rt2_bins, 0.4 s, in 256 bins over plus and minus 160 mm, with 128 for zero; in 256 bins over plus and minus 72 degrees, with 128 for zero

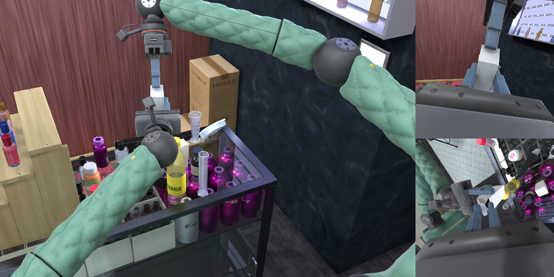R 844 200 371, -51 19 -84, 79 -29 -54, 17. L 831 204 320, 94 -34 0, -34 -94 0, 34. Base. Camera -106 534 916, 72 -37 -59, -45 -89 2

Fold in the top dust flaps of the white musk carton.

0 128 128 128 114 93 131 217 128 128 128 128 128 128 187 128 128 128
